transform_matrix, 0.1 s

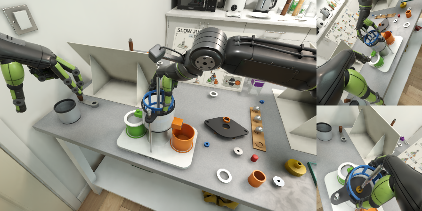R 491 -1 1028, -9 25 -97, 94 35 0, 91, tips 15 -4 124, 23 102 125, 6 102 125, -10 42 56, -22 41 51. L 372 230 1127, 0 0 -100, -57 82 0, 96, tips 15 10 124, 23 -100 126, 7 -104 126, -10 -40 66, -21 -39 60. Base. Head 0 41. Camera 106 1 1335, 75 0 -66, 0 -100 0
right matrix: -0.339 0.936 -0.090 0.491 0.904 0.351 0.245 -0.001 0.261 0.002 -0.965 1.028; gripper: 0.091; thumb: 0.015 -0.004 0.124; index: 0.023 0.102 0.125; middle: 0.006 0.102 0.125; ring: -0.010 0.042 0.056; little: -0.022 0.041 0.051
left matrix: -0.819 -0.574 0.002 0.372 -0.574 0.819 0.003 0.230 -0.003 0.002 -1.000 1.127; gripper: 0.096; thumb: 0.015 0.010 0.124; index: 0.023 -0.100 0.126; middle: 0.007 -0.104 0.126; ring: -0.010 -0.040 0.066; little: -0.021 -0.039 0.060
base: 0.000 0.000 0.000
head: 0.000 0.719

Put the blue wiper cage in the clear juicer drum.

right matrix: -0.339 0.937 -0.090 0.491 0.904 0.351 0.245 -0.001 0.261 0.002 -0.965 1.028; gripper: 0.090; thumb: 0.015 -0.005 0.124; index: 0.023 0.103 0.125; middle: 0.006 0.103 0.125; ring: -0.011 0.043 0.056; little: -0.021 0.041 0.051
left matrix: -0.819 -0.574 0.002 0.372 -0.574 0.819 0.004 0.230 -0.004 0.002 -1.000 1.127; index: 0.023 -0.103 0.126
